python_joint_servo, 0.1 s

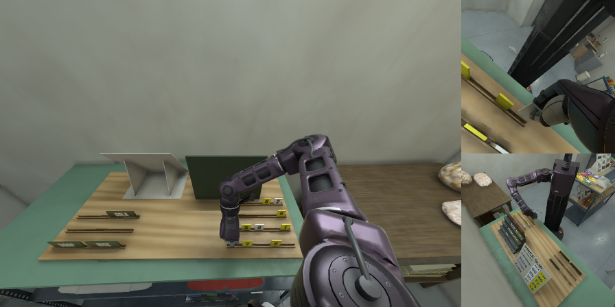R joints 84 60 -120 113 107 -61 -103, 309 -206 100, 9 -6 -99, -81 58 -10, 0, tips 12 34 104, 20 46 105, 5 46 105, -8 34 51, -17 33 46. Torso joints 789. Base. Camera 120 -54 682, 63 -46 -63, -59 -81 0
arm.servo_j([1.474, 1.043, -2.101, 1.981, 1.869, -1.070, -1.794])
arm.gripper.move(0.000)
arm.move_thumb(0.012, 0.034, 0.104)
arm.move_index(0.020, 0.046, 0.105)
arm.move_middle(0.005, 0.046, 0.105)
arm.move_ring(-0.008, 0.034, 0.051)
arm.move_little(-0.017, 0.033, 0.046)
torso.move(0.789)
base.move(0.000, 0.000, 0.000)

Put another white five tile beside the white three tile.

arm.servo_j([1.497, 1.056, -2.089, 2.002, 1.880, -1.099, -1.779])
arm.move_thumb(0.013, 0.043, 0.101)
arm.move_index(0.019, 0.041, 0.103)
arm.move_middle(0.005, 0.041, 0.103)
arm.move_ring(-0.008, 0.034, 0.050)
arm.move_little(-0.017, 0.033, 0.045)
